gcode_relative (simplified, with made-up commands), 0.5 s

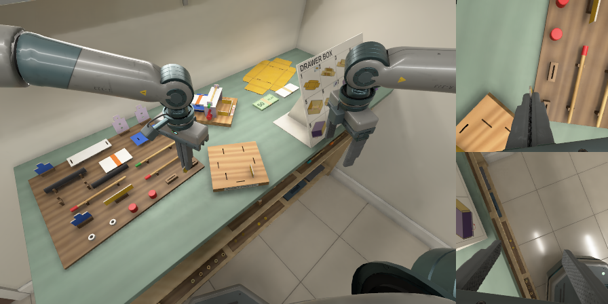R 444 -435 125, -2 -21 -98, -100 9 0, 100. L 521 8 88, 2 5 -100, 66 75 5, 2. Base. Camera 131 -21 576, 63 -16 -76, -24 -97 0

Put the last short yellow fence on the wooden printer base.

T1 G91 G1 X0.0 Y-0.3 Z-0.2
T2 G91 G1 X-19.1 Y-88.5 Z-15.5 A3.0 B-3.3 C27.1 S0.0
